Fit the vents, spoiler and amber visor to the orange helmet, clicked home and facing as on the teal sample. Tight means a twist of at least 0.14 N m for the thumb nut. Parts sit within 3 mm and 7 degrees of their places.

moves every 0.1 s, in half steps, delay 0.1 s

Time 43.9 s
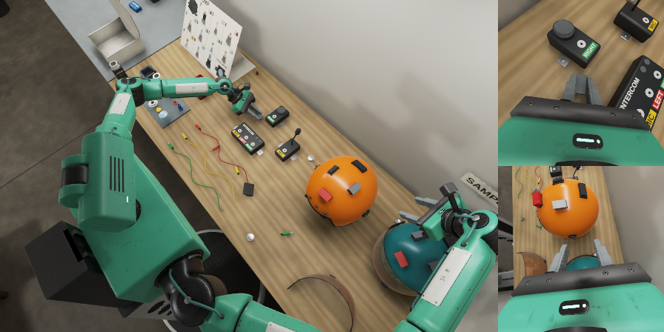C563 R581724322464576554579495561051e536692226 L473801462565571472461500408020e351735454

L516430489491488508500
L523418483488480512500
L532410476485476515500
L538406464485472517500
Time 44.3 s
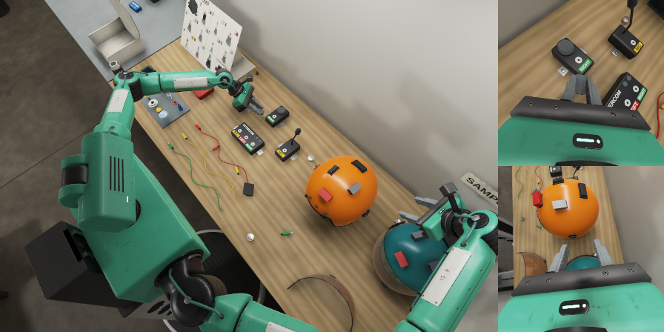C563 R581724322464576554579494561051e536692226 L477788460563573474469492405020e352729456

L543408455485472515500e543460514
L543412447486472515500e549458513
L544414441488474512500
L545416437490474510500
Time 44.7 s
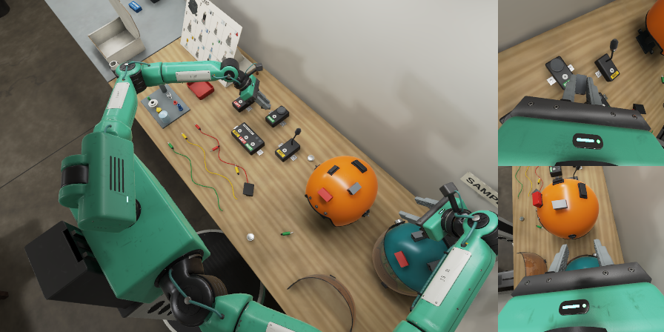C563 R581724322464576554579494561051e536692226 L486768452560577478491479403020e359720459

L544422431490476510500
L544426429491476508500
L543428425493476507500
L543432423495478505500
